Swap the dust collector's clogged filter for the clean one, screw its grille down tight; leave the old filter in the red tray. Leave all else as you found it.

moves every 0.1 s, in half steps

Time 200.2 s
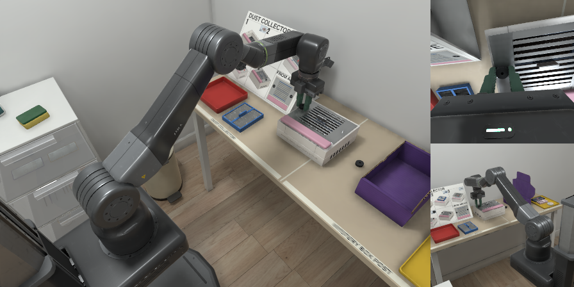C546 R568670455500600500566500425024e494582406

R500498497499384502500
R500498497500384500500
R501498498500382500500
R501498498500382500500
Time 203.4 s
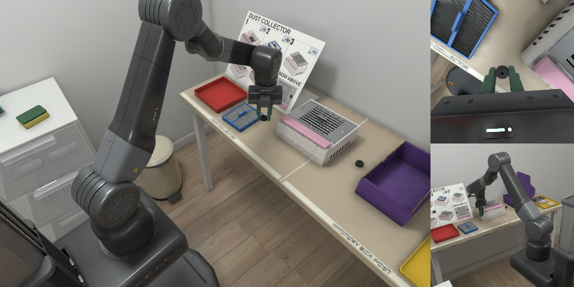C546 R530673442501600500598499478024e473556398

R477566491500578500500
R482564494500554500500
R491550496502530501500
R495536496502512501500
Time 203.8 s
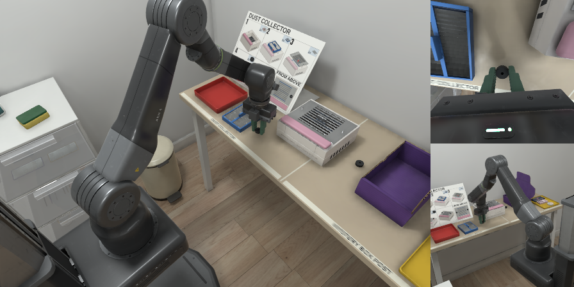C546 R526686441500600500579500439024e475560402

R500524497
R498518499500500500516
hold
R498502499
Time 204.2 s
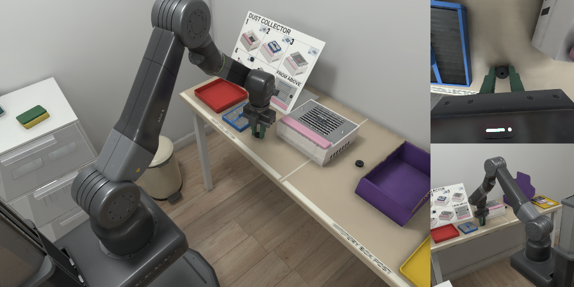C546 R526691440500600500578500437034e476563404

hold
hold
hold
R500480500
R501458498501500498506
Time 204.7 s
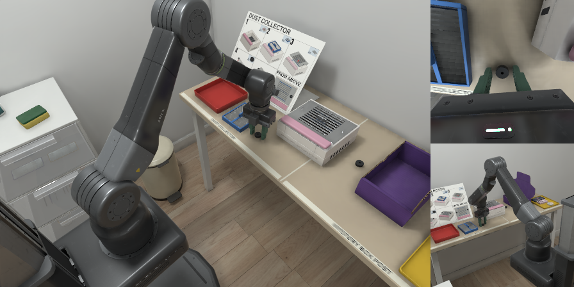C546 R526689440500600500578500438040e476562403

R507434497502502497500
R514418498505504494512
R530406499508508489500
R544404497513510485506
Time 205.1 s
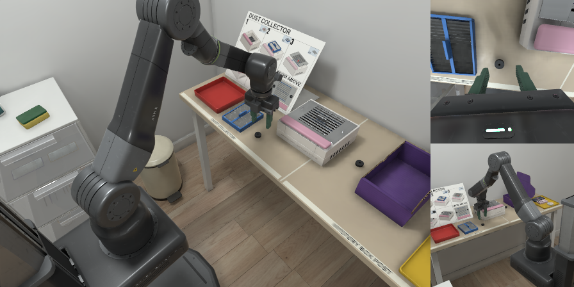C546 R530673440505600503576499435052e471553396

R570420496516512482500
R592444495517512480500
R607468496518512481500
R611480494518512481500
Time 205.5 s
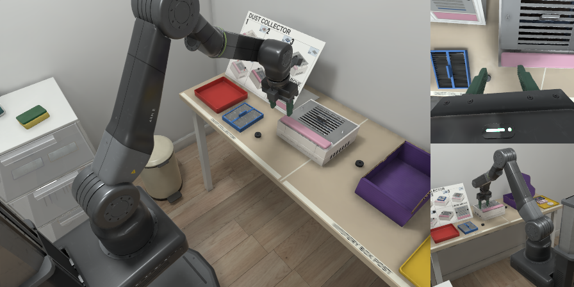C546 R548660440519597515570498428058e473550389

R612488495518512481500
R610492495520512482500
R598494494515510486500
R584496494510506490500
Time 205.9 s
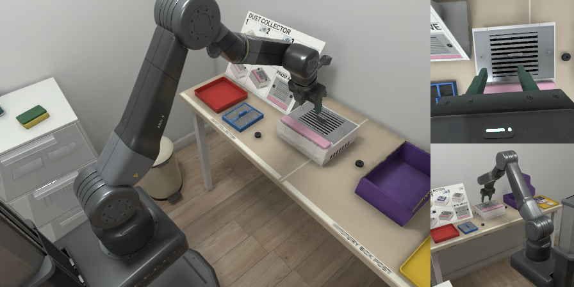C546 R572658439532592525563499422058e483556388

R562498496
R540498497502502497500
R517498497
R504498498501500498500
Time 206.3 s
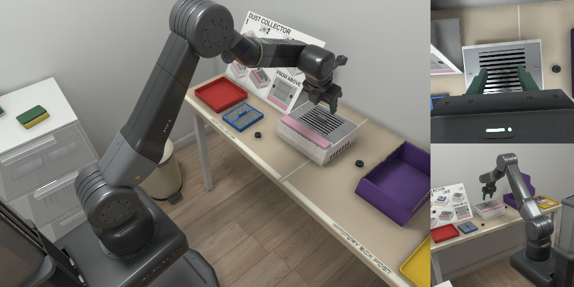C546 R582658438534590527562500421058e488560388

R498498499
hold
R497500500
R497512500
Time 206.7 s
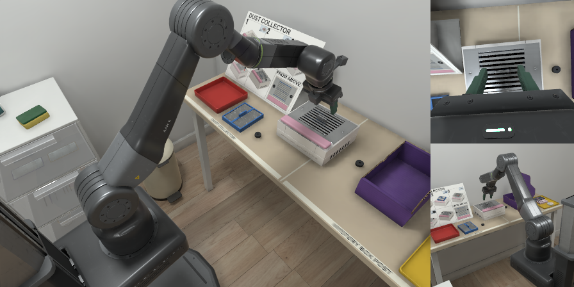C546 R582658438535590527562500421058e488560388

R497528500
R498538499
R498540499
R498530499
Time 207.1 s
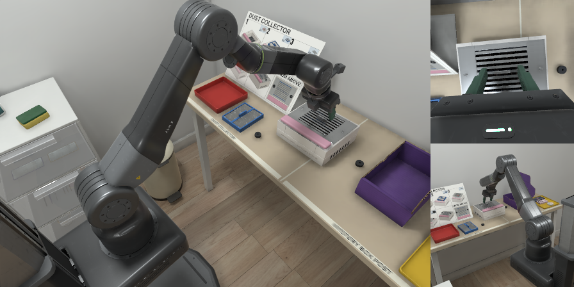C546 R582666438535590527562500421058e490563389

R497522500
R497516500
R498514499
R498508499
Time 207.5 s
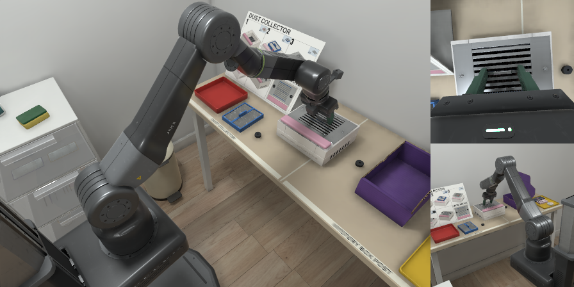C546 R582670438535590527562500421058e492565390

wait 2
R498498499500500500460
R498498499500500500460
R498498499500500500460
hold
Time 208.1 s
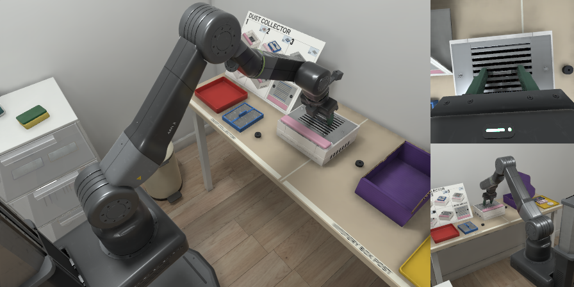C546 R582671438534590527562500421052e492565390

R498498499500500500460
R498498499500500500465
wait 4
R498484499
R498468499
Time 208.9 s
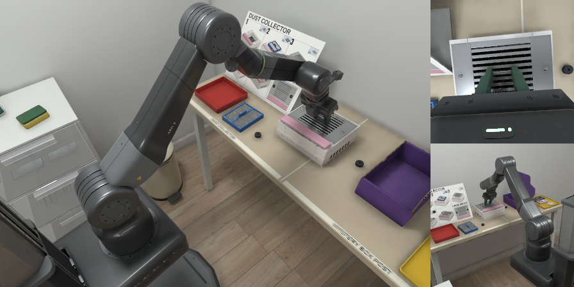C546 R582670438534590527562500421036e492565390

R498456499
R496452495
R490460480
R479466460
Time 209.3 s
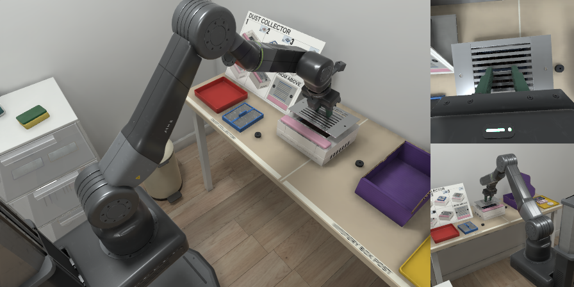C546 R581661436534590527562500421036e489560387

R467476437
R457482420
R450492409
R445500409
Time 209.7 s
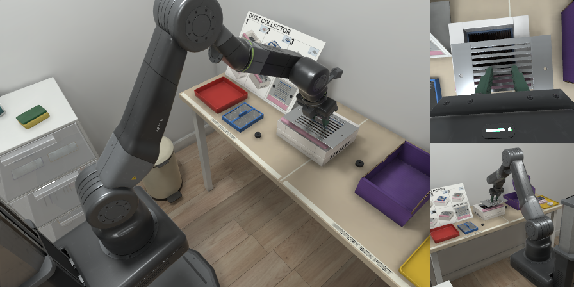C546 R573658420535590527562500422036e482550378

R442508409500500500500
R441514411
R446530414
R455548423
